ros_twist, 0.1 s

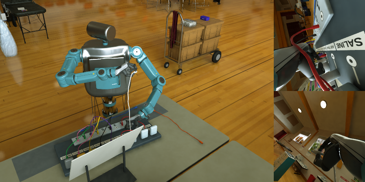R 437 185 511, 15 89 -44, 8 43 90, 1, tips 17 34 107, 19 56 108, 7 45 63. L 529 127 78, 79 -28 -54, 33 94 0, 1, tips 17 -34 106, 19 -55 108, 7 -45 63. Base. Camera 1822 -25 1244, -84 13 -53, 15 99 0

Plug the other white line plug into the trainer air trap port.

right_twist: {linear: {x: 0.001, y: -0.001, z: -0.024}, angular: {x: 0.00, y: 0.00, z: 0.00}}
right_gripper: {position: 0.000}
right_thumb: {thumb_x: 0.000, thumb_y: 0.000, thumb_z: 0.000}
right_index: {index_x: 0.000, index_y: 0.000, index_z: 0.000}
right_middle: {middle_x: 0.000, middle_y: 0.000, middle_z: 0.000}
left_twist: {linear: {x: 0.000, y: 0.009, z: -0.023}, angular: {x: 0.00, y: 0.00, z: 0.00}}
left_gripper: {position: 0.000}
left_thumb: {thumb_x: 0.000, thumb_y: 0.000, thumb_z: 0.000}
left_index: {index_x: 0.000, index_y: 0.000, index_z: 0.000}
left_middle: {middle_x: 0.000, middle_y: 0.000, middle_z: 0.000}
cmd_vel: {linear: {x: 0.000, y: 0.000}, angular: {z: 0.00}}
